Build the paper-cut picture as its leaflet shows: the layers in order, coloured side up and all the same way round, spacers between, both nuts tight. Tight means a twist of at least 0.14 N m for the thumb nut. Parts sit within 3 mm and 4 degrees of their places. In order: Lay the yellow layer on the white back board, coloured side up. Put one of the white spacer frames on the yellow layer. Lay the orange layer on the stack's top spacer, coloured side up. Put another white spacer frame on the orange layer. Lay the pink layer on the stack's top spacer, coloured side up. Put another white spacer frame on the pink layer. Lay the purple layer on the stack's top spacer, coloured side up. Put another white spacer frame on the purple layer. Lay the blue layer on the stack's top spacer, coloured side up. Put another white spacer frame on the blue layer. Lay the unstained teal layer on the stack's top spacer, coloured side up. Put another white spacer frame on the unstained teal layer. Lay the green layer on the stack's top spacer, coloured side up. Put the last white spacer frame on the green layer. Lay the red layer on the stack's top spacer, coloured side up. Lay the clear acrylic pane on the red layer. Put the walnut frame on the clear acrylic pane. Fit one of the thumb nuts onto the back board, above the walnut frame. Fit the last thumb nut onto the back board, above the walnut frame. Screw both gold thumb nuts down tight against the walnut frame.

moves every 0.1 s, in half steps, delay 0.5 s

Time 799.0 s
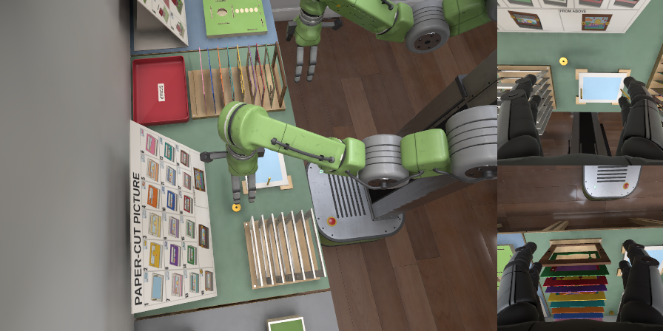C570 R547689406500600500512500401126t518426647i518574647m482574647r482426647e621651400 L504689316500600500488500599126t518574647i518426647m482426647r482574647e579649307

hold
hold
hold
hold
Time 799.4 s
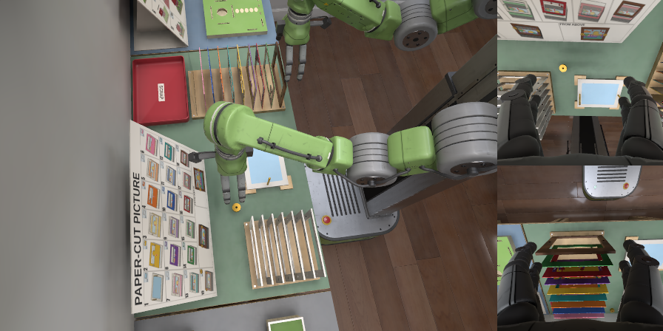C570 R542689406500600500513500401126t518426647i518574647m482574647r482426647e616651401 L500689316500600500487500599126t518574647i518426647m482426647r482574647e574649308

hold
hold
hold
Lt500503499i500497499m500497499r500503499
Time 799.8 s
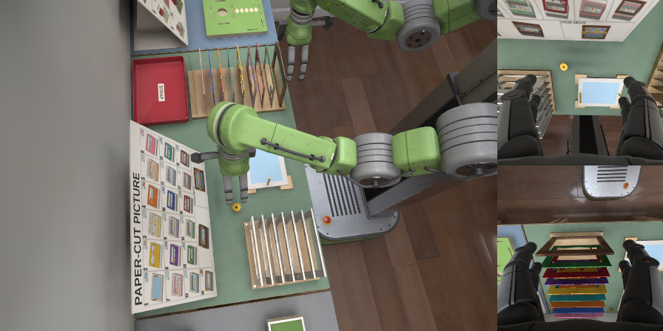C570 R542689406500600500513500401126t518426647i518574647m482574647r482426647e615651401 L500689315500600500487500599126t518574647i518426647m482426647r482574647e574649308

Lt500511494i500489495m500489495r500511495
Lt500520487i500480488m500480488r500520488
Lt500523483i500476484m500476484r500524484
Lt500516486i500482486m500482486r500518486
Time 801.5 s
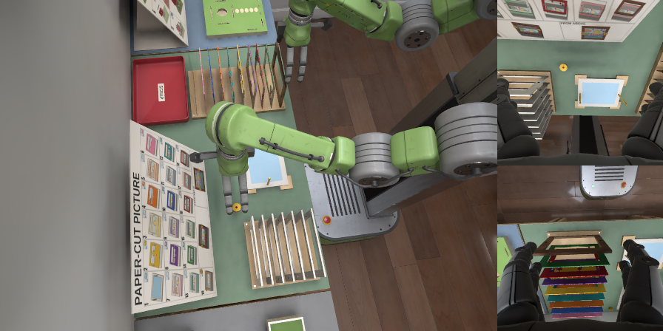C570 R541690404500600496511496401126t518426647i518574647m482574647r482426647e615651401 L500689315500600500487500599126t518600627i518397628m482397628r482603628e574649308

R479508447469514506500e500500500
R476506442467518507500e502504500
R472502440465520507500e502506500
R465496440461522510500e502506500
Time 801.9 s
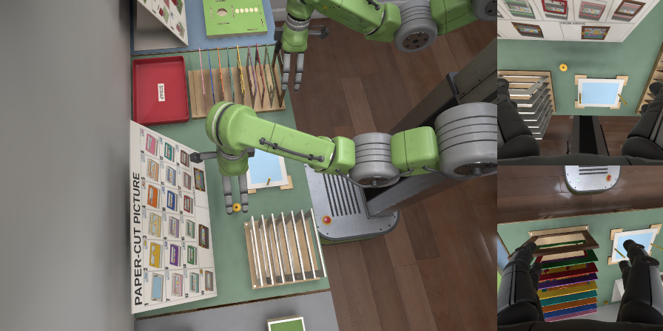C570 R539692397497599484507485401126t518426647i518574647m482574647r482426647e615652401 L500689315500600500487500599126t518600627i518397628m482397628r482603628e574649308

R455494438455522511500r500511505e500508500
R442490434451524512500t498508503r500520510e496510501
R429484433448524517500t497515507r500529514e496512501
R416480435445524519500t496525512r500539520e494514501
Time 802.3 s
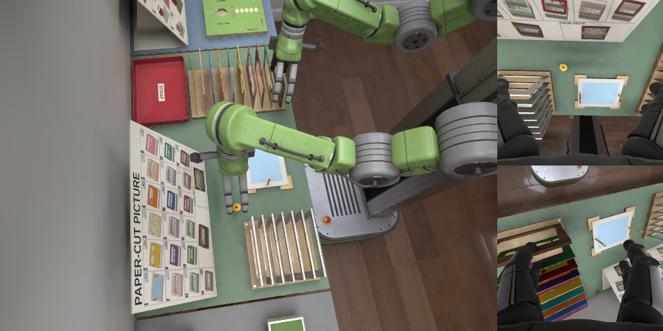C570 R533694384489592461494460408126t519424646i518574647m482574647r482417642e615653401 L501689316500600500487500599126t518600627i518397628m482397628r482603628e574649308

R402474440440526524500t493537519r500550525e490514502
R492506489504496499500t492547525r500561529 B500500500
R502514487t491554528r500571531 B500500500
Rt492562527r500574527 B500500500
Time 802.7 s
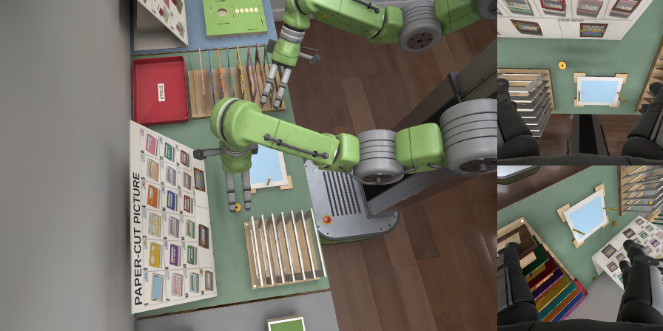C570 R528692376476580445476441423126t523404634i518574647m482574647r482398629e617653401 L502688317499600500487500599126t518600627i518397628m482397628r482603628e574649309

R499504484503480505500t492562525r500573525 B500500499
hold
R483496477489482515500t493550516r500559514
R477490478t493542511
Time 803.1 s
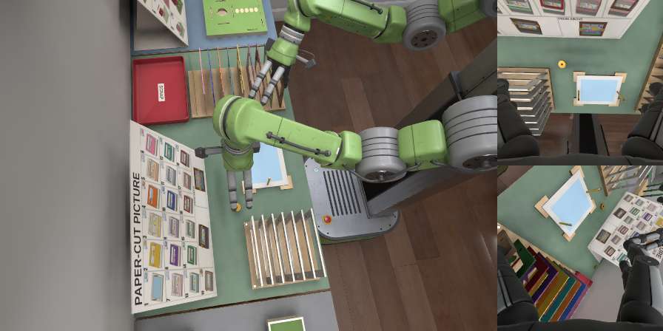C570 R524691375468576444461435434126t523397628i518574647m482574647r482397628e618653401 L502688317499600500487500599126t518600627i518397628m482397628r482603628e574649308

R478490482t493540511
R481490487t494538510
R484490491t495535509
R487490496r500540505
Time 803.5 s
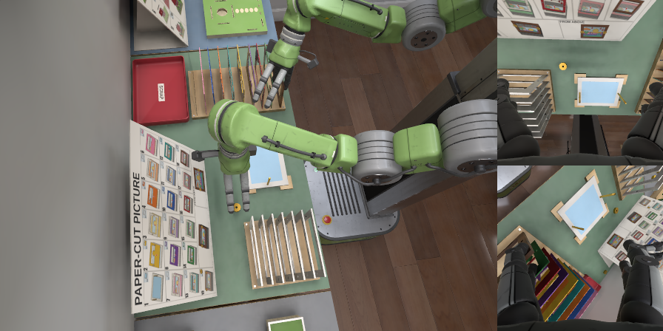C570 R528693377474583450459444428126t519417642i518574647m482574647r482420644e619651401 L501688316500600500487500599126t518600627i518397628m482397628r482603628e574649308

R489488498t497530506r500536504
R490488500t497526505r500531503e504510499
R495500497500500500500t498524505r500528503
R495500495t498522504r500525503
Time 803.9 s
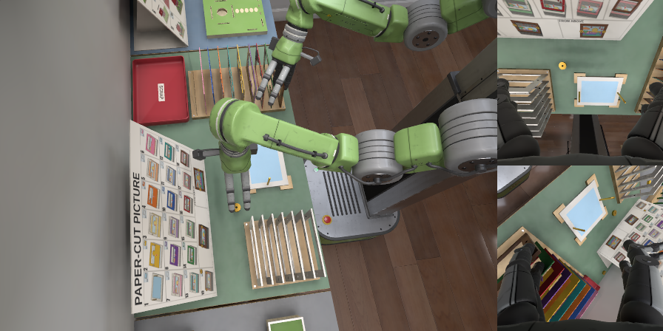C570 R530692379474581447462441429126t517425647i518574647m482574647r482433649e621651400 L502688316500600500487500599126t518600627i518397628m482397628r482603628e574649308

Rr500520503
R495498493500500502500t499518503r500517502
Rt499518503r500515502
R497500495500500500500t500515503r500511502
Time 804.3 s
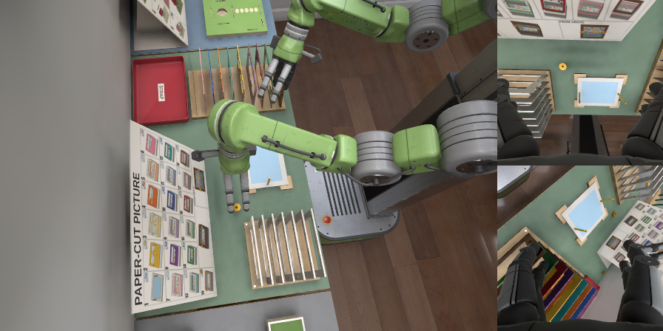C570 R531693380475580446461441429126t516431649i518574647m482574647r482439651e621651400 L501689316500600500487500599126t518600627i518397628m482397628r482603628e574649308

R497500496500500500500t500515503r500509502
Rt500513503r500506502
R500500498500500500500t499512503r500505501
Rt499511502r500503500
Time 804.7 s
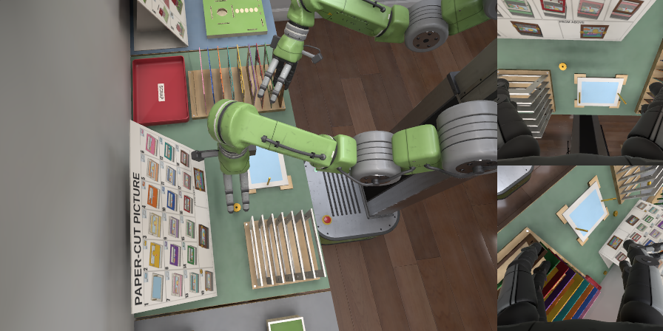C570 R531693380475581447461441429126t516432649i518574647m482574647r482440651e621651400 L501689316500600500487500599126t518600627i518397628m482397628r482603628e574649308

Rt499509502r500501500
R500500498500500500500t499508502r500499500
Rt499508502r500497499
Rt499507502r500495499
R500502498507500493500t499506501r500494498
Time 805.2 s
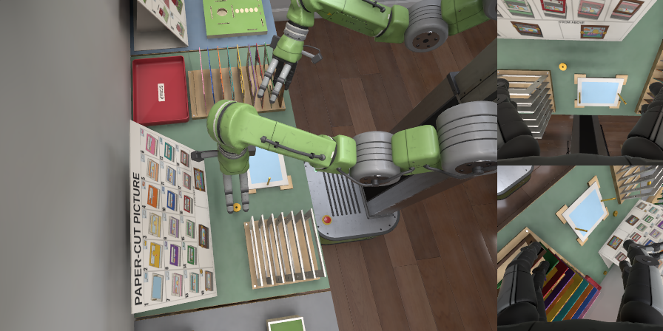C570 R530693380475581447461441429126t518432649i518574647m482574647r482438651e621651400 L501689316500600500487500599126t518600627i518397628m482397628r482603628e574649308

R495506495514500479500t499505501r500493498
R502500500500500500500r500494498
Rt499503501r500495498
hold
Rt499502501r500499499
R502500500500500500500t499501501
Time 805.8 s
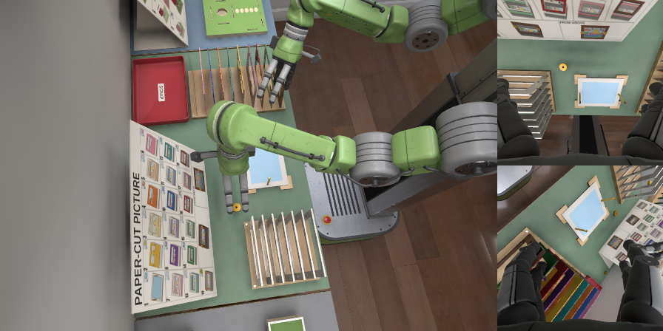C570 R530693380475581447460442429126t518431648i518574647m482574647r482431649e621651400 L501689316500600500487500599126t518600627i518397628m482397628r482603628e574649308

R502500500
R502500500t499501500
Rt499500500 L500502498
R502500500500500500500t499499499
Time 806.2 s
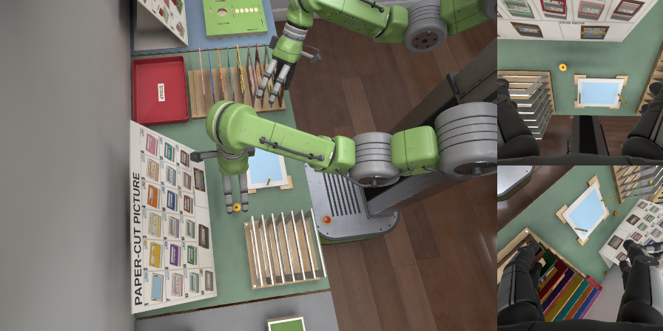C570 R530693380475581447460442429126t518430648i518574647m482574647r482426647e621651400 L501689316500600500487500599126t518600627i518397628m482397628r482603628e574649309

hold
R502498500t500498499
R502498500500500500500
Rt500498499
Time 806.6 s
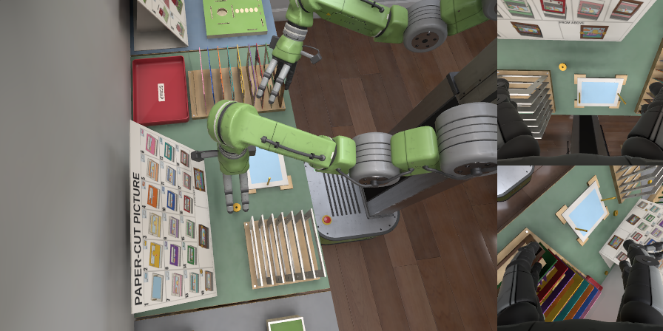C570 R530693380476581447459442430126t518429648i518574647m482574647r482426646e621651400 L501689316500600500487500599126t518600627i518397628m482397628r482603628e574649309

hold
R504502499t500499500
R504502497500498500500 L500500498
R502500498
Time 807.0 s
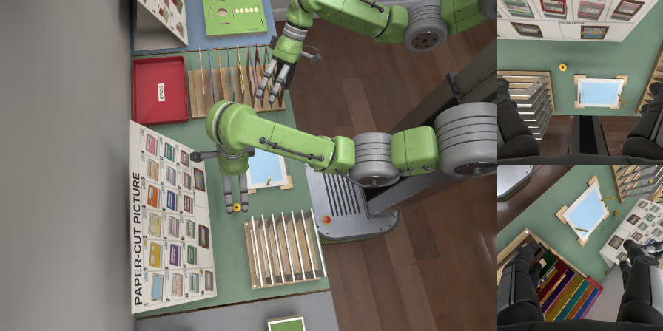C570 R530693380476581447459442430126t518427647i518574647m482574647r482426646e621651400 L501689316500600500487500599126t518600627i518397628m482397628r482603628e574649309

hold
L502498498
hold
hold
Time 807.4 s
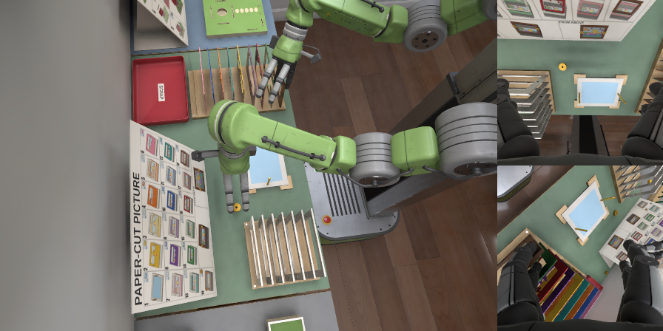C570 R530693380476581447459442430126t518426646i518574647m482574647r482426646e621651400 L501689316500600500487500599126t518600627i518397628m482397628r482603628e574650309

Rt500501500
Rt500501501
hold
hold
Rt500501500
hold
R502500498t500501500
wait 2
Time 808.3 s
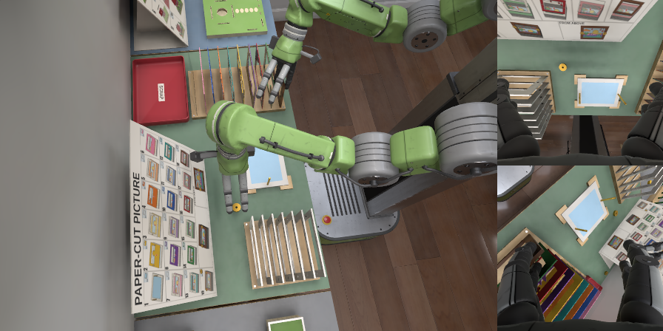C570 R530693380476581447459442430126t519426647i518574647m482574647r482426646e621651400 L500689316500600500487500599126t518600627i518397628m482397628r482603628e574649309

R500498498
R499498496
hold
R499498496
R499500496t499502501
Rt499503501
hold
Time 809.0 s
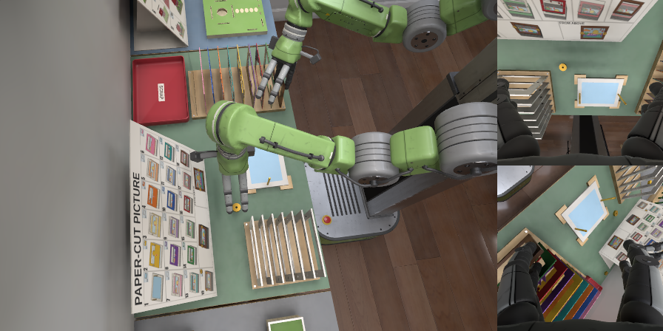C570 R530693379476581447459442429126t519425646i518574647m482574647r482426646e621651400 L500689316500600500487500599126t518600627i518397628m482397628r482603628e574649309

Rt500504501
R500498498
hold
Rt500504502
hold
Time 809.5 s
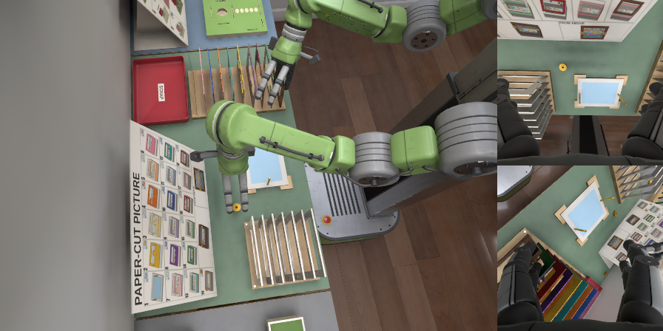C570 R529693379476581447459442429126t518425646i518574647m482574647r482426646e620651401 L501689316500600500487500599126t518600627i518397628m482397628r482603628e574649309

Rt499505502
hold
Rt499505502
hold
Rt500505502
R500500498500500500500
Rt500506502
R499500496500500500500
R499500496502500498500
R499500496502500498500
R499500496502500498500t499505501
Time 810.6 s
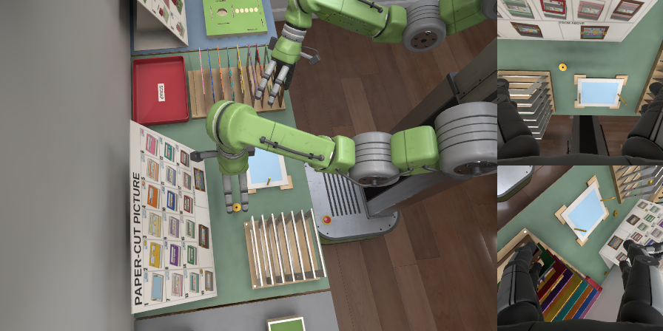C570 R529693379476582447459442429126t518425646i518574647m482574647r482426646e620651401 L501689316500600500487500599126t518600627i518397628m482397628r482603628e574649309

R499500496504500497500
R499500496503500495500
R499500496503500495500
R499500496503500495500t499504502
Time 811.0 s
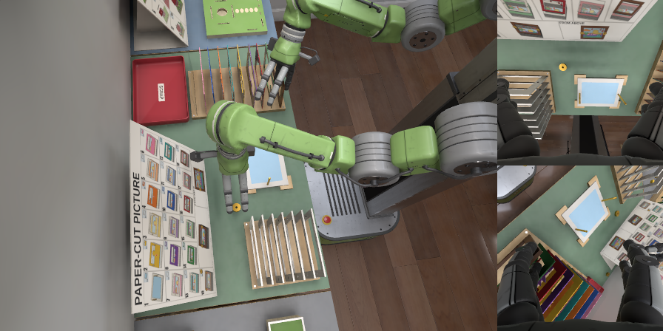C570 R529693379478583448458444429126t519426647i518574647m482574647r482426646e619651401 L501689316500600500487500599126t518600627i518397628m482397628r482603628e574649309

R500500498
R500500498
Rt499503501
hold
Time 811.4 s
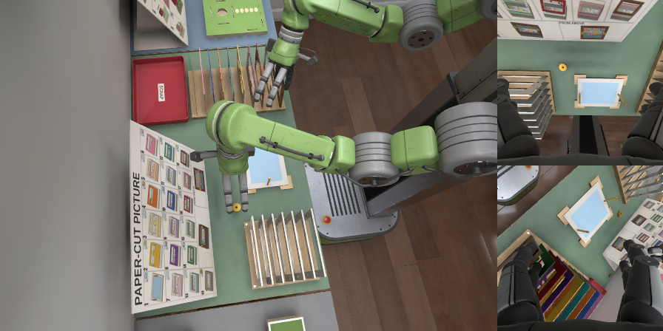C570 R529694378481585450456447428126t518427646i518574647m482574647r482426646e618651401 L500689316500600500487500599126t518600627i518397628m482397628r482603628e574649309

Rt500503501
R500498498500500500500
R500498498502500498500t500503501
R499496496503498495500
R497492496507498493500t500502501
R495486495510498488500
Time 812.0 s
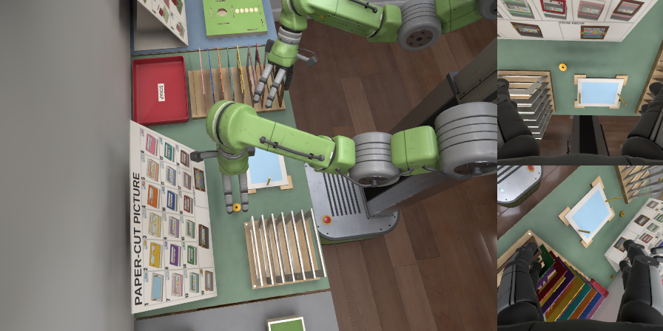C570 R529694378482586451455449427126t518427647i518574647m482574647r482426646e616650401 L501689316500600500487500599126t518600627i518397628m482397628r482603628e574649309

R493480495511500485500
R489472494511500485500
R483462495509500486500t499502500
R477454496504502491500t499499500
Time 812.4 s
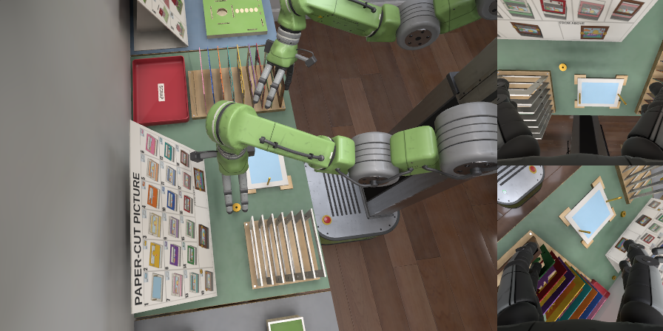C570 R529694378484587452454451426126t518427647i518574647m482574647r482426646e615650401 L500689316500600500487500599126t518600627i518397628m482397628r482603628e574649309

R470448502498508502500t500498499
R466446505493512514500
R463446509488514521500
R464450511486516523500t500499500
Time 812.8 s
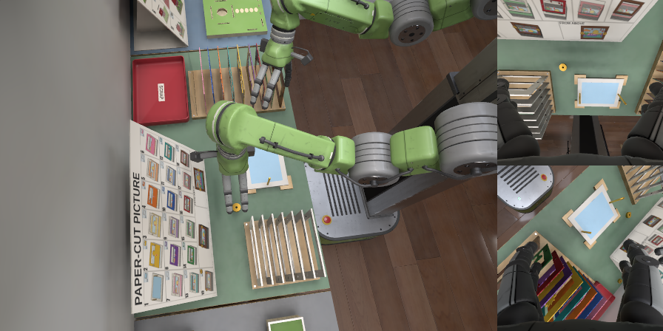C570 R526689377494591460449463422126t519428648i518574647m482574647r482426646e605644401 L500689316500600500487500599126t518600627i518397628m482397628r482603628e574649309

R461452510485518526500
R459454510485518527500
R457450511484518530500
R457448511484520530500
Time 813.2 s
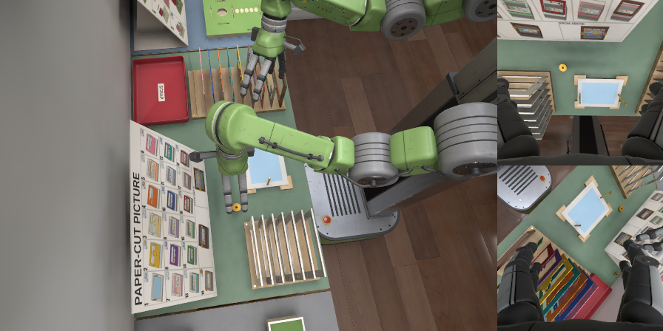C570 R519679378488590458446459427126t518427647i518574647m482574647r482426646e602641402 L500689316500600500487500599126t518600627i518397628m482397628r482603628e574649309

R457448511483520528500
R459448510483520528500 L504498499
R459450510483520528500
R461452510485518527500
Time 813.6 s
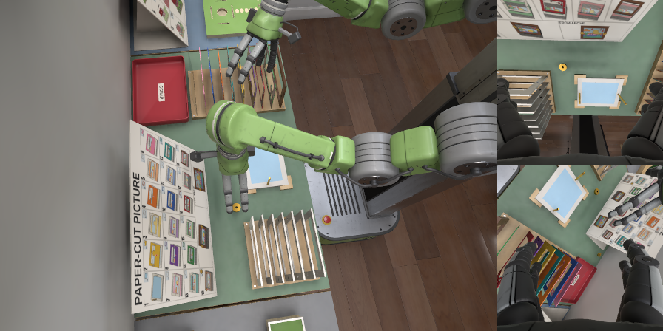C570 R509668380466581451446441439126t518426647i518574647m482574647r482426646e603643403 L500689316500600500487500599126t518600627i518397628m482397628r482603628e574649309

R461452508485518527500
R461454508483518528500
R459450508484518530500
R457450511484520530500
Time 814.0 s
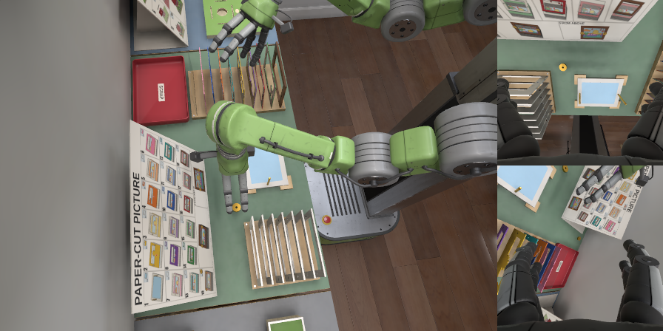C570 R500658382447567449451426453126t518426647i518574647m482574647r482426646e605645403 L500689316500600500487500599126t518600627i518397628m482397628r482603628e574649309

R457448509484520530500
R457450509484520530500
R458452506483520528500
R460454506485518526500
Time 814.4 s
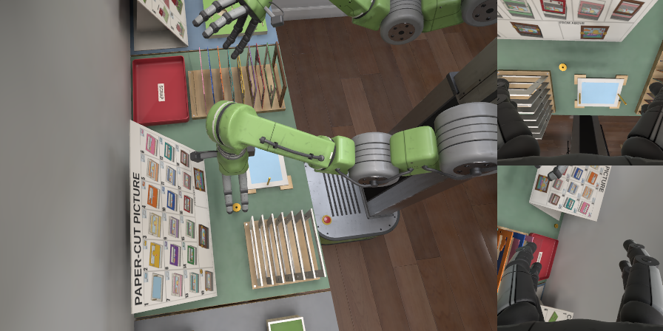C570 R490647384428549450462413469126t518426647i518574647m482574647r482426646e605648403 L501689316500600500487500599126t518600627i518397628m482397628r482603628e574649309

R465458507487516525500
R473466506488514521500
R482476502493510514500
R490488500496506509500
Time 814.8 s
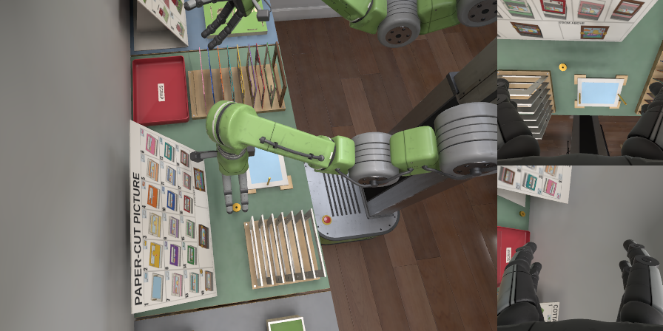C570 R480636386414526457478404484126t518426647i518574647m482574647r482426646e604651403 L501689316500600500487500599126t518600627i518397628m482397628r482603628e574649309

R498494498
hold
hold
hold
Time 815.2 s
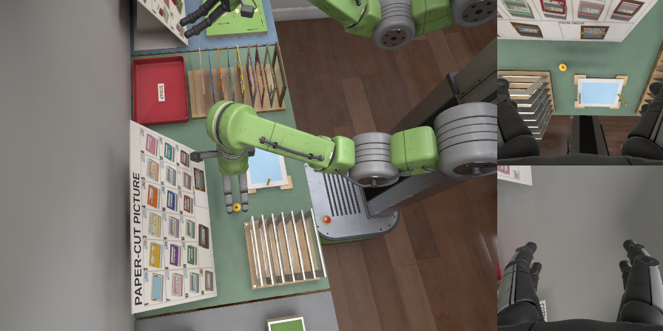C570 R472627388406507466494400496126t518426647i518574647m482574647r482426646e602652403 L500689316500600500487500599126t518600627i518397628m482397628r482603628e574649309

R502498500
hold
R504496499
hold
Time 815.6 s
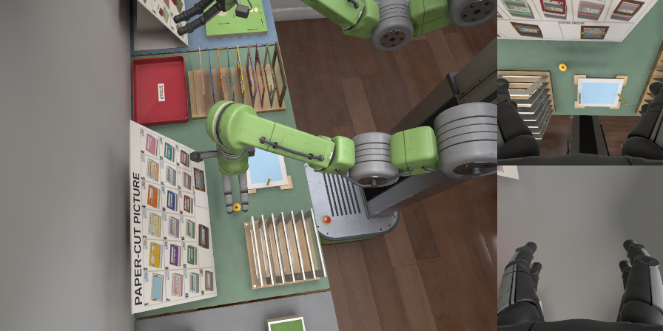C570 R470625389405503468498400498126t518426647i518574647m482574647r482426646e601653402 L501689316500600500487500599126t518600627i518397628m482397628r482603628e574649309

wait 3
R502488498495500503500
R501468494484498511500
R503446493473498518500
R506426499462498524500e494500499
R506412511451502530500e492498500
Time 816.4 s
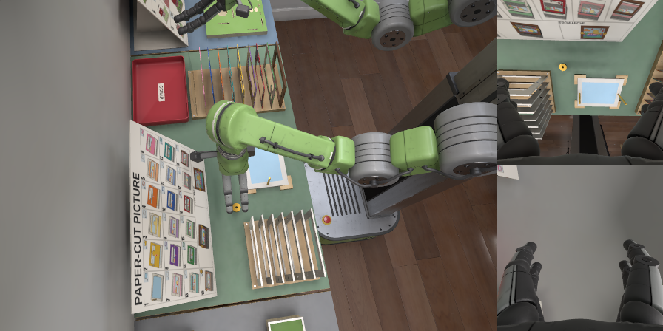C570 R470625389405503468498400498126t518426647i518574647m482574647r482426646e601652402 L501689316500600500487500599126t518600627i518397628m482397628r482603628e574649309

R508408529441504530500e489500498
R510412551430508528500e491500498
R511428575422514526500e491500498
R506456593416518517500
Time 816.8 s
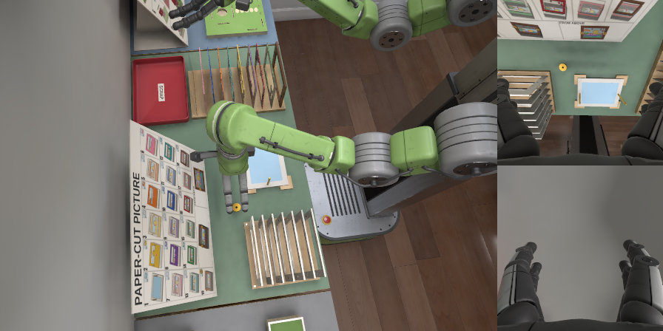C570 R470614388406486468509402517126t518426647i518574647m482574647r482426646e600653402 L500689316500600500487500599126t518600627i518397628m482397628r482603628e574649309

R500492604414520507500e489502496
R496528601414520497500e487504496
R489564590414518487500e491502496
R485588568418514480500e489500496
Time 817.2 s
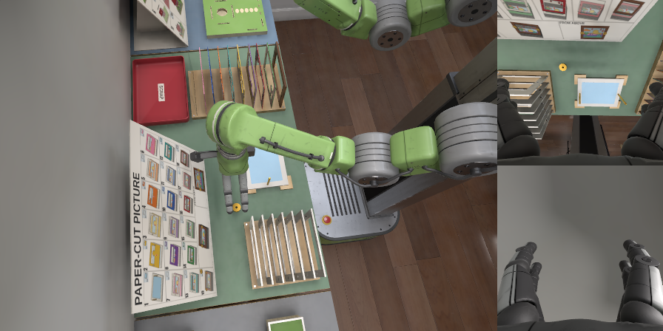C570 R472596399411456489530425560126t518426647i518574647m482574647r482426646e599652402 L501689316500600500487500599126t518600627i518397628m482397628r482603628e574649309

R486602542427510474500e489500496
R489604518437504470500e491498496
R492594502447502470500e491498498
R496576491460500475500e491498498
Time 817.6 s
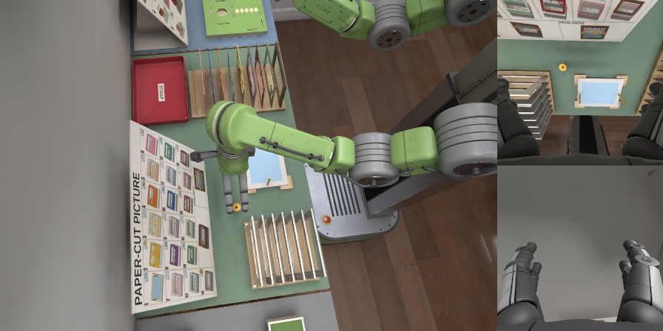C570 R470601421412462528539473588126t518426647i518574647m482574647r482426646e598652401 L500689316500600500487500599126t518600627i518397628m482397628r482603628e574650309

R500554488472498481500e493498497
R502528491484498489500
R503508495
hold
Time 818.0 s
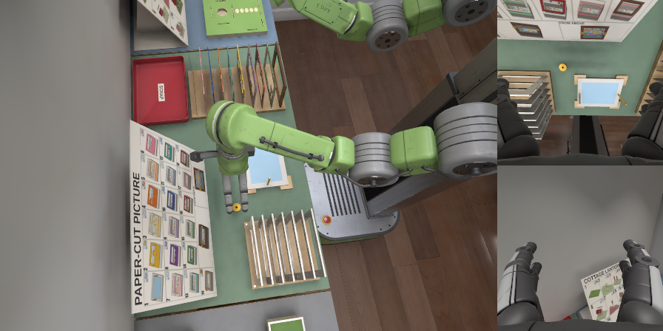C570 R467623427409497541541508591126t518426647i518574647m482574647r482426646e596652401 L500689316500600500487500599126t518600627i518397628m482397628r482603628e574650309

hold
Rt500501500r500502501 Lt500499501i500501501m500501501r500499501
R506502499498502498500t500506500i500494500m500494500r500507501 L506498499500496500500t500493506i500507505m500507505r500493505
R510508498493504495500t500512500i500488500m500488500r500513500 L510498500500490500500t500488510i500513508m500513508r500487508
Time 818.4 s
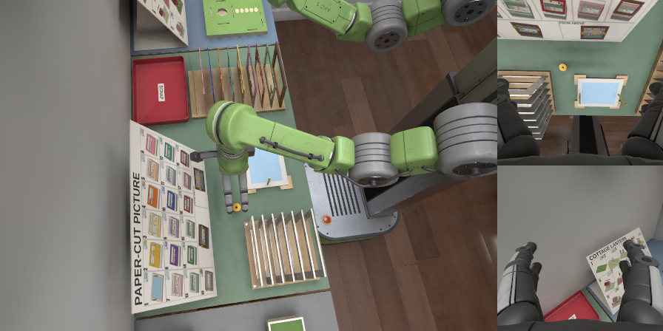C570 R466631425409511540541517590126t518426647i518574647m482574647r482426646e596652401 L501689316500600500487500599126t518600627i518397628m482397628r482603628e574650309

R515516495487508488500t500511500i500489500m500489500 L519500502500480500500t500488510i500512508m500512508r500488508
R523524493483510485500t500509499i500489499m500489499r500510499 L527500503500472500500t500489508i500511507m500511507r500489507
R529534492478514482500t500506500i500489500m500489500r500511500 L531500502500466500500t500496503i500509506m500509506r500491506
R531540494475516478500t500505500i500489500m500489500r500512500 L533500502500464500500t500496503
R529538494475516476500t500505500i500488500m500488500r500512500 L531500502500464500500t500495502i500512505m500512505r500488505
